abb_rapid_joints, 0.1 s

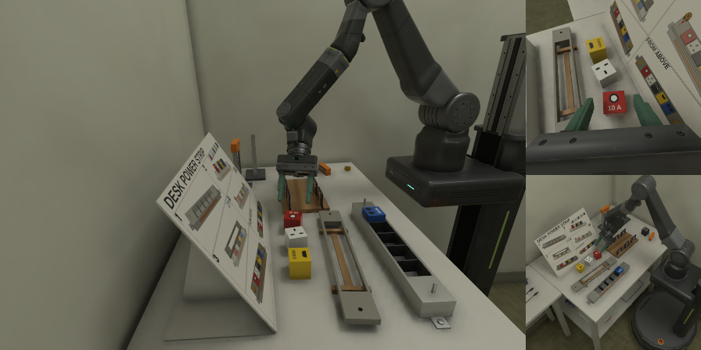R joints -7 49 88 64 44 66, 565 176 92, 20 65 -73, 95 -30 -1, 64. Torso joints 490. Base. Camera 651 807 418, -1 -93 -37, -100 3 -6
MoveAbsJ [-7.2,48.6,87.9,64.4,43.7,65.6], vmax, fine, tool0;
g_MoveTo 63.9;
Set_torso [489.7];
Set_base [0.0,0.0,0.0];

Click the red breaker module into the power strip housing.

MoveAbsJ [-7.4,49.3,87.7,64.9,43.3,65.2], vmax, fine, tool0;
Set_base [0.0,-0.1,0.0];
